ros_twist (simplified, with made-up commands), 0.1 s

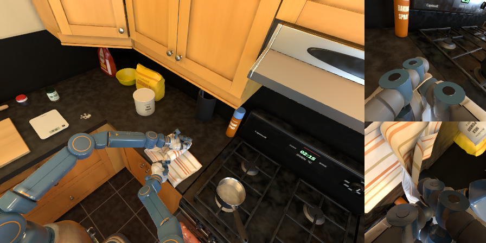R 620 41 1027, 85 43 -31, -5 64 77, 0, tips 0 4 110, 24 0 115, -22 -8 110. L 786 25 1049, 76 -56 -33, -51 -83 25, 0, tips 0 -1 113, 22 -5 118, -22 -4 117. Camera 296 -293 1870, 53 41 -74, 67 -74 8

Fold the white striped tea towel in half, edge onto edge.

right_twist: {linear: {x: -0.012, y: -0.080, z: -0.082}, angular: {x: 0.41, y: 0.32, z: -0.28}}
right_gripper: {position: 0.000}
right_thumb: {thumb_x: 0.000, thumb_y: 0.000, thumb_z: 0.000}
right_index: {index_x: 0.000, index_y: 0.000, index_z: 0.000}
right_middle: {middle_x: 0.000, middle_y: 0.000, middle_z: 0.000}
left_twist: {linear: {x: -0.009, y: -0.077, z: -0.076}, angular: {x: -0.04, y: 0.00, z: 0.08}}
left_gripper: {position: 0.000}
left_thumb: {thumb_x: 0.000, thumb_y: 0.000, thumb_z: 0.000}
left_index: {index_x: 0.000, index_y: 0.000, index_z: 0.000}
left_middle: {middle_x: 0.000, middle_y: 0.000, middle_z: 0.000}
